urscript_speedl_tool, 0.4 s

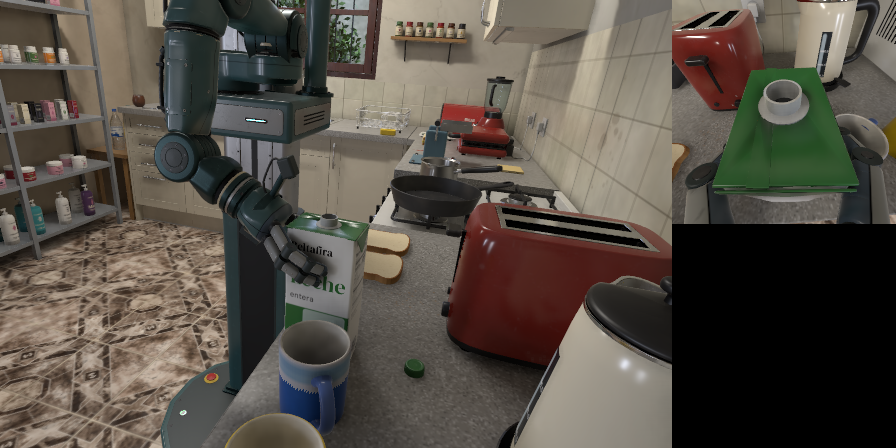R 1 233 461, 83 47 -28, -32 0 -95, 63, tips 0 -39 123, 10 39 123, -10 39 123. Camera 376, 2 37 93, 100 -6 0

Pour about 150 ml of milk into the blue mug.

speedl(in_tool([0.000, 0.000, 0.000, 0.00, 0.00, 0.00]), a=5)
rq_move(119)
set_thumb([0.000, 0.008, 0.000])
set_index([0.000, -0.014, 0.000])
set_middle([0.000, 0.004, 0.000])
